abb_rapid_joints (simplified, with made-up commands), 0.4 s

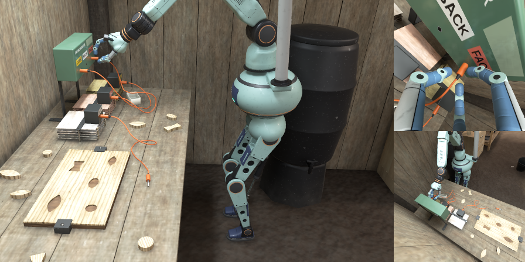R joints -13 35 95 78 -18 -5, 707 95 1048, 77 -11 -63, 19 -90 39, 33, tips 0 -24 146, 21 12 147, -21 12 147. Torso joints 310. Base. Camera 326 1684 1529, -3 -88 -47, -100 2 3
MoveAbsJ [-13.4,34.7,95.0,78.0,-18.0,-4.6], v10, fine, tool0;
g_MoveTo 32.7;
Set_thumb [0.0,-24.3,146.5];
Set_index [21.2,12.2,146.6];
Set_middle [-21.0,12.2,146.9];
Set_torso [310.1];
Set_base [0.0,0.0,0.0];

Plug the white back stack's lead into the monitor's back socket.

MoveAbsJ [-14.1,29.8,99.4,80.2,-18.4,-6.5], v100, fine, tool0;
g_MoveTo 32.6;
Set_thumb [0.0,-24.6,146.3];
Set_index [21.5,12.6,146.5];
Set_middle [-21.2,12.6,146.6];
Set_base [0.1,0.0,0.0];
